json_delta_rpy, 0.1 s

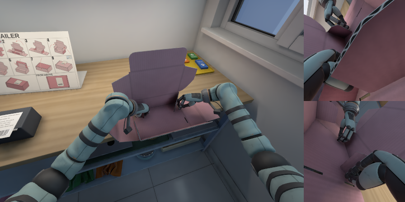R 584 -215 821, 12 40 -91, 27 87 41, 0, tips 11 41 101, 20 40 105, 3 42 105. L 556 -17 815, 30 9 -95, -42 91 -5, 0, tips 16 -35 102, 18 -45 103, 4 -42 101. Base. Head -7 33. Camera 195 -11 1284, 69 -10 -72, -12 -99 3

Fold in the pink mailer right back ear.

{"right": {"position": {"x": 0.4, "y": -1.6, "z": 0.2}}}
